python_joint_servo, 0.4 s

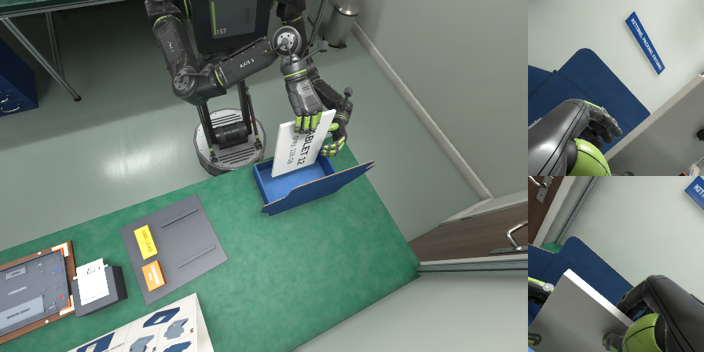R joints 82 2 -56 86 30 -97 53, 577 60 1168, 23 3 -97, 96 12 23, 5, tips 15 35 123, 20 55 125, 5 55 124, -13 53 120, -27 55 110. L joints 25 14 1 83 101 -49 4, 593 135 1064, 12 -99 3, -96 -12 -26, 44, tips 15 -18 125, 21 -76 125, 4 -76 125, -13 -76 122, -28 -79 109. Torso joints 459. Base. Camera 885 -259 1740, -32 23 -92, 36 93 10
right.servo_j([1.425, 0.035, -0.980, 1.502, 0.523, -1.695, 0.928])
right.gripper.move(0.005)
right.move_thumb(0.015, 0.035, 0.123)
right.move_index(0.020, 0.055, 0.125)
right.move_middle(0.005, 0.055, 0.124)
right.move_ring(-0.013, 0.053, 0.120)
right.move_little(-0.027, 0.055, 0.110)
left.servo_j([0.430, 0.247, 0.018, 1.451, 1.764, -0.853, 0.069])
left.gripper.move(0.044)
left.move_thumb(0.015, -0.018, 0.125)
left.move_index(0.021, -0.076, 0.125)
left.move_middle(0.004, -0.076, 0.125)
left.move_ring(-0.013, -0.076, 0.122)
left.move_little(-0.028, -0.079, 0.109)
torso.move(0.459)
base.move(0.000, 0.000, 0.000)

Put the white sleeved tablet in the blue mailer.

right.servo_j([1.427, 0.034, -0.979, 1.503, 0.523, -1.696, 0.928])
right.gripper.move(0.000)
right.move_thumb(0.018, 0.067, 0.108)
right.move_index(0.020, 0.032, 0.112)
right.move_middle(0.005, 0.046, 0.120)
right.move_ring(-0.011, 0.048, 0.118)
left.servo_j([0.428, 0.241, 0.011, 1.459, 1.756, -0.844, 0.075])
left.move_little(-0.027, -0.079, 0.109)
